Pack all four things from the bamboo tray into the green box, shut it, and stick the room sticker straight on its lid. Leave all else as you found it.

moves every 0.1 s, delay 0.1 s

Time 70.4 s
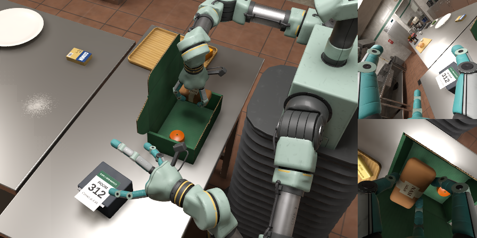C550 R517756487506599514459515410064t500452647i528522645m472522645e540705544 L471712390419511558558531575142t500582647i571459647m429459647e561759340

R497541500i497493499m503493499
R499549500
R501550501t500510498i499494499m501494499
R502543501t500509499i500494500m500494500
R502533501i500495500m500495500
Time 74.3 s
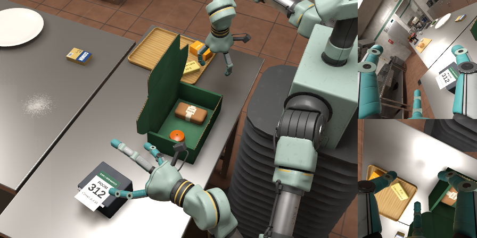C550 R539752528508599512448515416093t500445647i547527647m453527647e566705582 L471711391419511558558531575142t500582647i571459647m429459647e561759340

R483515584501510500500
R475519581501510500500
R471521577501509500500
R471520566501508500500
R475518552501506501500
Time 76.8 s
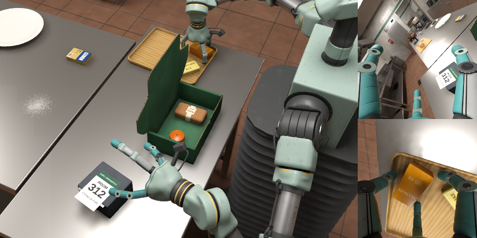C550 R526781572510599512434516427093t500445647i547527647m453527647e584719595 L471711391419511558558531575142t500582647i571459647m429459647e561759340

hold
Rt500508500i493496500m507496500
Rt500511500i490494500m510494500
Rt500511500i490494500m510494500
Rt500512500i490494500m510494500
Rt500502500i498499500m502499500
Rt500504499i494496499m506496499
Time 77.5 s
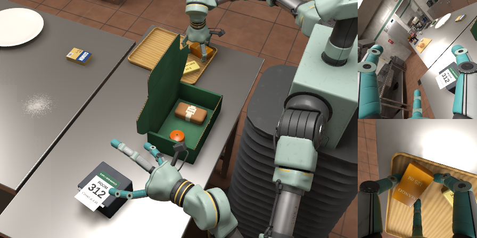C550 R526781572510599512434516427069t500458647i537521647m464521647e584719595 L471711391419511558558531575142t500582647i571459647m429459647e561759340

Rt500509497i488493496m512493496
Rt500513497i484491495m516491495
R502497500m513492496
R502494500t500516496i487490496m513490496
R505487497
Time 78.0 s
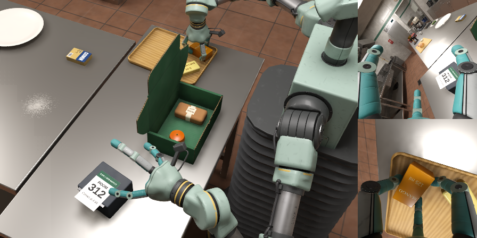C550 R526781572510599512434516427055t500459646i527519645m473519645e584719595 L471712391419511558558531575142t500582647i571459647m429459647e561759340

R510478492
R519468479
R527460463
R532457446
R530458435
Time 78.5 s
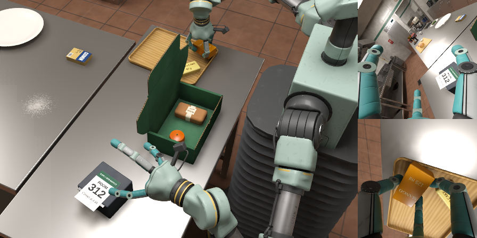C550 R530774568510599512433515427052t500459646i524519644m476518644e585715596 L471711391419511558558531575142t500582647i571459647m429459647e561759340

R523461427
R514466422
R504470418500498499500
R496475416499496499500
R489480416499493499500
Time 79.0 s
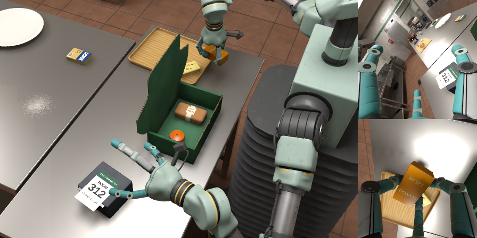C550 R537760541510599512434515427051t500459646i524519644m476518644e574709589 L472711391419511558558531575142t500582647i571459647m429459647e561759340

R483484416499491499500e439498438
R477487418500489500500
R471491419500489500500
R467494420500488500500
R463497422499489500500
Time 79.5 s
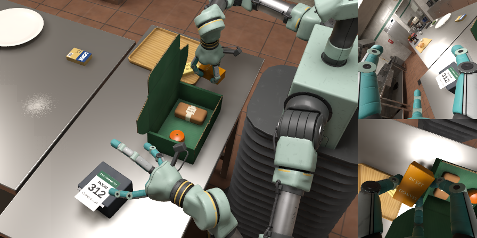C550 R529754507509599513443516419051t500459646i524519644m476519644e547706560 L471712390419511558558531575142t500582647i571459647m429459647e561759340

R459500424499488501500
R456503426499489501500
R457505434500489501500
R462506445500491501500
R472505462500493501500
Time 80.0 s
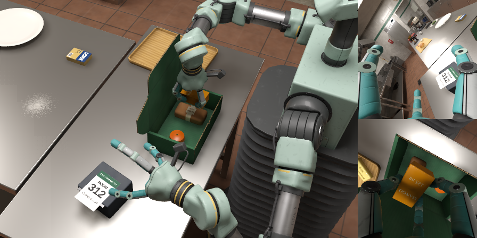C550 R514754481508599514455516412051t500459646i524519644m476519644e538704537 L471712390419511558558531575142t500582647i571459647m429459647e561759340

R484503479
hold
hold
R501498500499500501500
R501498500
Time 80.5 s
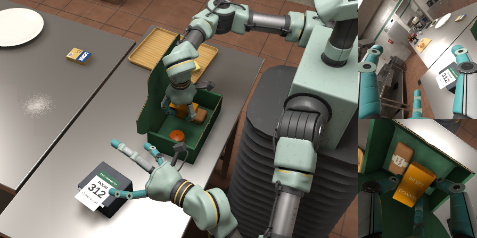C550 R507756471507599515460516410051t500459646i524519644m476519644e536703525 L471712391419511558558531575142t500582647i571459647m429459647e561759340

hold
R501503500
R502510501
R502523502
R502536502501500500500
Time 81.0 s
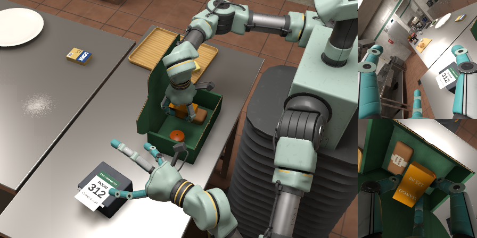C550 R507757471506599514460515410051t500459646i524519644m476519644e536704525 L471712390419511558558531575142t500582647i571459647m429459647e561759340

R502546502
R501550501
R502547500
R502538500e502532497
R502527500
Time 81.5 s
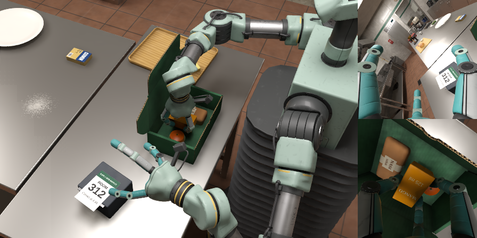C550 R507773471507599515460516410051t500459646i524519644m476519644e536715525 L471712390419511558558531575142t500582647i571459647m429459647e561759340

R502519500
R502511501
R501506501
hold
hold
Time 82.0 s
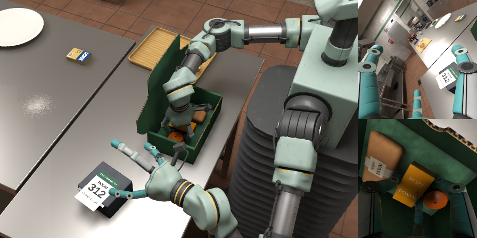C550 R507782471506599515460516410051t500459646i523519644m477518644e536722525 L471712390419511558558531575142t500582647i571459647m429459647e561759340

hold
R502499500i493492497m508492497
Rt500511498i498495499m502495499
Rt500501500i509501502m491501502
Rt500494500i516506502m484506502
Rt500493500i517506502m482506502
Rt500493500i515504501m485505501
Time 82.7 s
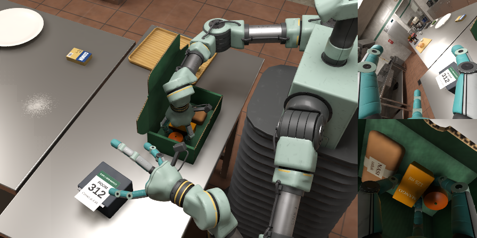C550 R507782471506599515460516410066t500456646i533522646m467522646e536722525 L471712390419511558558531575142t500582647i571459647m429459647e561759340

Rt500497500i506501500m494501500
hold
R501497501i499500500m501499500
R501491501
R501482501
R501468501
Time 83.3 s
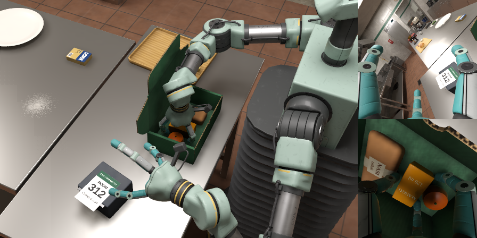C550 R507781471506599515460516410080t500452646i542524647m458524647e536722525 L471712390419511558558531575142t500582647i571459647m429459647e561759340

R502457501500499500500
R502450501499497500500
R503449501499493499500
R506452504498483498500t500501500
R509457508497473496500
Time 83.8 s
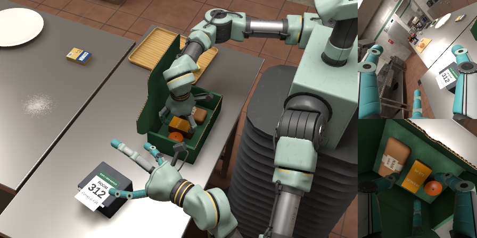C550 R507767471506599515462516409080t500452646i541524647m459524647e536712526 L471712390419511558558531575142t500582647i571459647m429459647e561759340

R514463514495464495500
R518468519495459494500
R522473523494457495500
R523476526495457495500
R524480528495457495500
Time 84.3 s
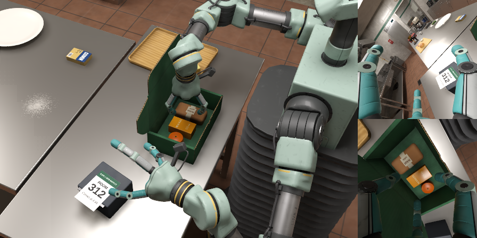C550 R511754476506599512504512401079t500453646i541524647m459524647e537700533 L471712390419511558558531575142t500582647i571459647m429459647e561759340

R524483529495457495500
R524486531495457496500e514489536
R524488532495457496500
R523490534495457496500
R522492535495457497500
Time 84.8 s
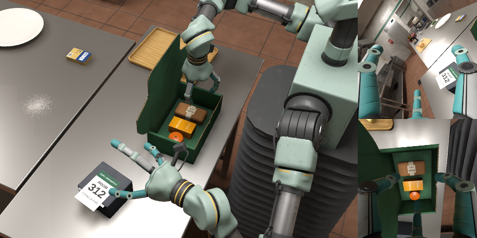C550 R520748487505599509557504418079t500453646i541524647m459524647e542694547 L471712390419511558558531575142t500582647i571459647m429459647e561759340

R521494536495457497500
R520495536495456497500
R519497537495456497500
R517498538495456498500
R515500539495457498500
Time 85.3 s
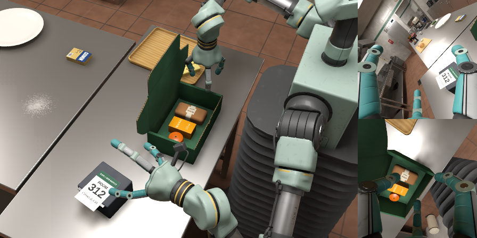C550 R528745501505600505594497467079t500453646i541524647m459524647e553690564 L471711390419511558558531575142t500582647i571459647m429459647e561759340

R513501539495457499500
R511503539495457499500
R509504540495456499500
R506506540496456499500
R503507540496456500500
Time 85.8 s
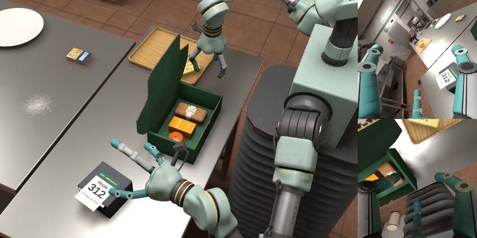C550 R531746514505600502598495517079t500453646i541524647m459524647e561689575 L471711391419511558558531575142t500582647i571459647m429459647e561759340

R500508539496456500500
R497509539495456501500
R494511538495456501500
R491512538495456501500
R488513536496456501500
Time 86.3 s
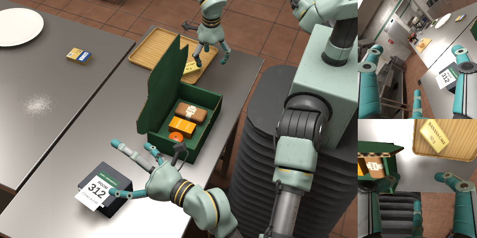C550 R531750529505600499574497568079t500453646i541524647m459524647e572689584 L471711390419511558558531575142t500582647i571459647m429459647e561759340

R486513535496456502500
R483514533496456502500
R481515531496456502500
R479516529496457503500
R477516528496457503500
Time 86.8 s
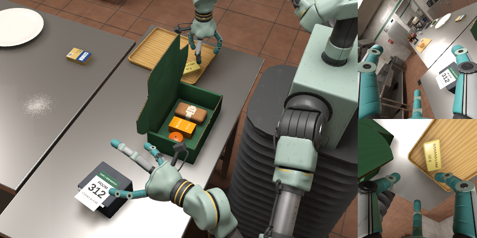C550 R525755541505600496525502597079t500453646i541524647m459524647e576690588 L471711390419511558558531575142t500582647i571459647m429459647e561759340

R475516526495456503500
R474515524496457503500
R476513519496462503500
R480510514497470503500
R487506508498480503500
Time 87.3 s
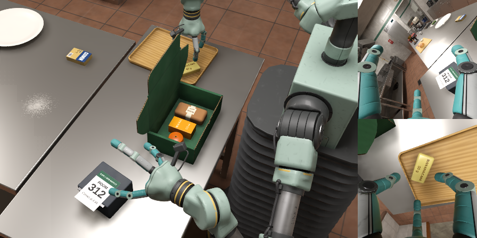C550 R516762551505600493471508595079t500453646i541524647m459524647e574693588 L471711391419511558558531575142t500582647i571459647m429459647e561759340

hold
hold
hold
hold
hold
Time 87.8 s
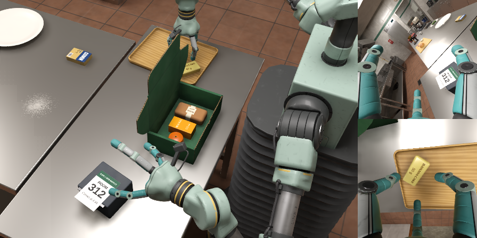C550 R512763553504600492454509589079t500453646i541524647m459524647e573694587 L472711390419511558558531575142t500582647i571459647m429459647e561759340

R501506501t500493500i505503500m494503500
R502513501500501500500
R502523500
R502530500
R502532500500501500500
R501532500i501500500
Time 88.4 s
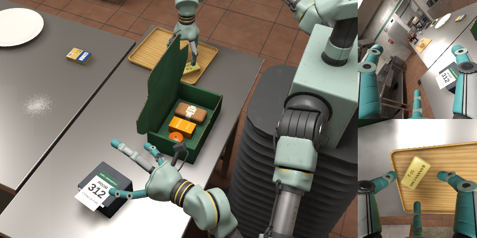C550 R512770553504600492455509589092t500446646i546527647m453527647e573697587 L471712390419511558558531575142t500582647i571459647m429459647e561759340

R501528500
R501525500
R502519500
R502514500
R502508500
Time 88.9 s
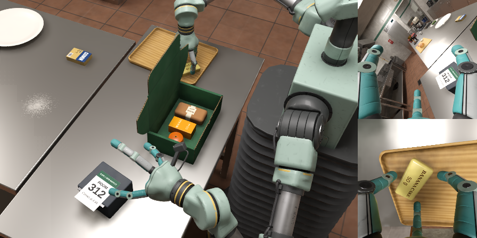C550 R512781552504600492456509589092t500446646i547527647m453527647e571704587 L471712390419511558558531575142t500582647i571459647m429459647e561759340

hold
hold
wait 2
Rt500508500i493496500m507496500
Rt500512500i490494500m511494500
Rt500512500i490494500
